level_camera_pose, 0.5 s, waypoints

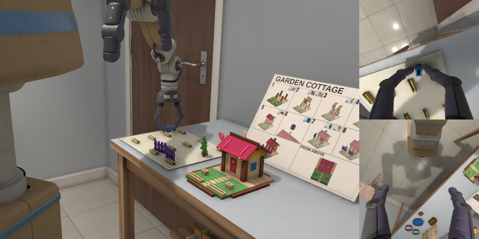R -43 31 436, 0 100 0, 34 0 94, 126, tips 0 -74 146, 0 74 147. L -31 399 1283, 0 100 0, 95 0 31, 23, tips 0 20 146, 0 -19 147. Base. Camera 417, 1 28 96, 100 -3 0
R489508359500600500534500594126t500500500i500500500 L492600571500600500595500531023t500500500i500500500 B500500500

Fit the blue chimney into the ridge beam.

L492600571500600500595500530011t500493500i500506500
